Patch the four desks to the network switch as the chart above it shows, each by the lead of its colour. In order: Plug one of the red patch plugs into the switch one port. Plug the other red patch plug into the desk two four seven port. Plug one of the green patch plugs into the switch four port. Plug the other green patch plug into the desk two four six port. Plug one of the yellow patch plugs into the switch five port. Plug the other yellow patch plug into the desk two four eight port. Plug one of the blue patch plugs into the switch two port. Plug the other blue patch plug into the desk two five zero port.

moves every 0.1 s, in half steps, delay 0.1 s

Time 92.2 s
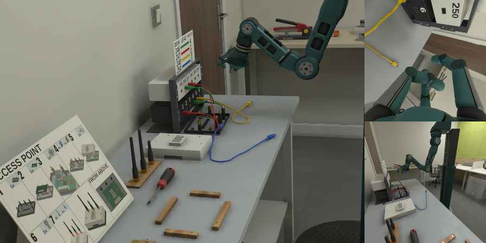C520 R537643802473562574518428567035t500529606i521512652m479512652e607633754

R547512519482562508500
R542526519481560501500
R532552516481546485500
R519576511482528471500
R506578506483514465500
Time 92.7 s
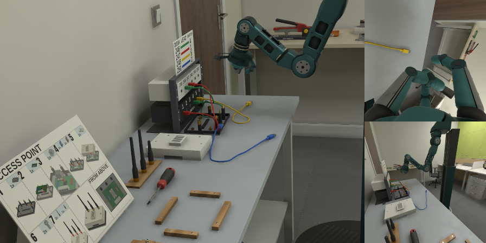C520 R551652807515574566553438558035t500529606i521512652m479512652e603631758

R499570502486504464500
R498558499490500474500
R500548500493498484500
R500536500
R500528500
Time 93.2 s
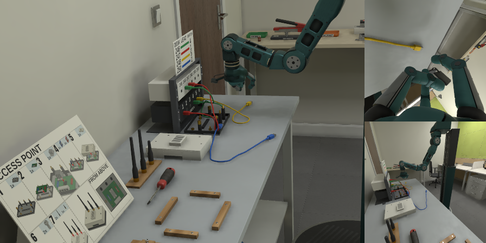C520 R551668807536574558540432562035t500529606i521512652m479512652e597628760

R501518498
R500508500
R500504500
hold
hold
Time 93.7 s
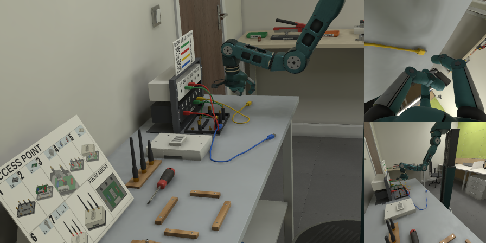C520 R551672807535574557539433562035t500529606i521512652m479512652e598628760

hold
R503516504
R505534507
R508546511498502499500
R508548511
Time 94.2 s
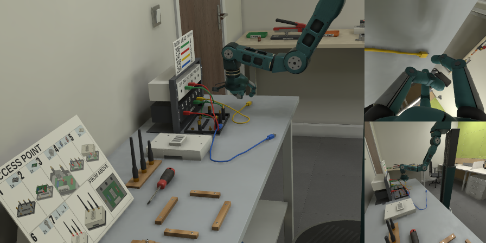C520 R552677808536574557539433563035t500529606i521512652m479512652e599629760

R506540510
R504530505
R501518503
R502508501
R500502500
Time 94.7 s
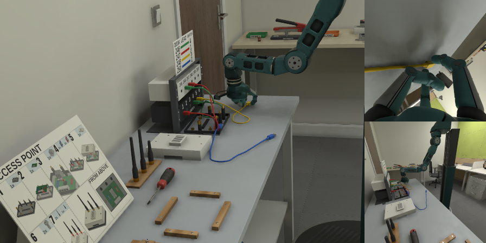C520 R553686810536574556540433563035t500529607i521512652m479512652e599629761

hold
hold
Ri492495500m508495500
Ri483490492m517490492
Ri482489490m518489490
Ri482490489m518490489
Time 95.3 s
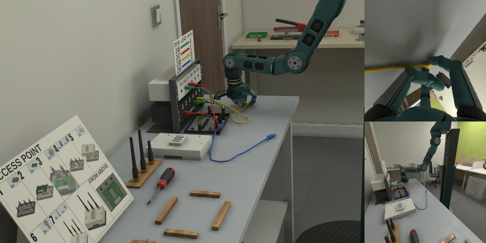C520 R553686810536574557540433563024t500529607i513508651m486508651e599629761

Ri482490488m518490488
hold
hold
Rt500500499
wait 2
R500496500
R500484500e503486499
